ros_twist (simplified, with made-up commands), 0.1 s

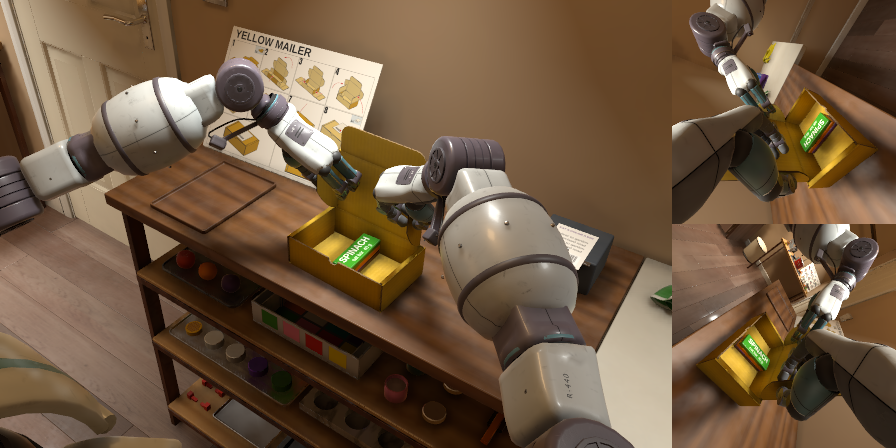R 854 -99 983, 51 2 -86, 2 100 4, 8, tips 22 47 149, 30 75 151, 6 77 152. L 860 84 983, 51 -4 -86, 3 100 -2, 40, tips 21 -28 153, 29 -88 155, 6 -88 155. Base. Camera 56 -507 1624, 66 47 -59, 59 -81 1

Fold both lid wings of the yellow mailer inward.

right_twist: {linear: {x: -0.038, y: -0.030, z: 0.071}, angular: {x: -0.06, y: -0.01, z: 0.35}}
right_gripper: {position: 0.016}
right_thumb: {thumb_x: 0.000, thumb_y: -0.044, thumb_z: 0.009}
right_index: {index_x: 0.000, index_y: 0.027, index_z: 0.002}
right_middle: {middle_x: 0.000, middle_y: 0.020, middle_z: 0.005}
left_twist: {linear: {x: -0.034, y: 0.030, z: 0.072}, angular: {x: 0.02, y: -0.04, z: -0.37}}
left_gripper: {position: 0.045}
left_thumb: {thumb_x: 0.000, thumb_y: 0.017, thumb_z: -0.001}
left_index: {index_x: 0.000, index_y: 0.000, index_z: 0.000}
left_middle: {middle_x: 0.000, middle_y: -0.014, middle_z: -0.002}
cmd_vel: {linear: {x: 0.000, y: 0.000}, angular: {z: 0.00}}
